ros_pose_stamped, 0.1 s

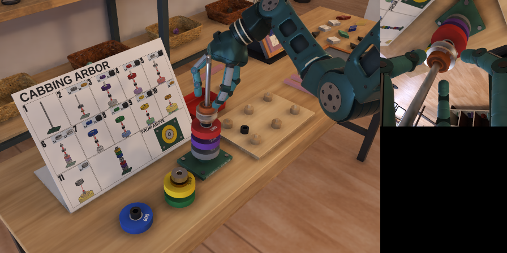R 509 -94 204, 7 36 -93, -95 -28 -18, 56, tips 0 -37 153, 32 18 153, -31 18 152. Base. Camera 77 521 694, 50 -61 -61, -77 -64 0
pose: {position: {x: 0.5095, y: -0.0945, z: 0.2037}, orientation: {x: -0.795, y: 0.578, z: 0.079, w: 0.168}}
gripper: {position: 0.0560}
thumb: {thumb_x: 0.0000, thumb_y: -0.0366, thumb_z: 0.1526}
index: {index_x: 0.0315, index_y: 0.0182, index_z: 0.1526}
middle: {middle_x: -0.0311, middle_y: 0.0180, middle_z: 0.1523}
base: {forward: 0.0000, left: 0.0000, turn_left: 0.000}

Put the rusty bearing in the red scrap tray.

pose: {position: {x: 0.5100, y: -0.0940, z: 0.1881}, orientation: {x: -0.796, y: 0.575, z: 0.079, w: 0.173}}
gripper: {position: 0.0561}
thumb: {thumb_x: 0.0000, thumb_y: -0.0367, thumb_z: 0.1526}
index: {index_x: 0.0317, index_y: 0.0181, index_z: 0.1525}
middle: {middle_x: -0.0310, middle_y: 0.0176, middle_z: 0.1520}
base: {forward: 0.0001, left: 0.0000, turn_left: 0.000}
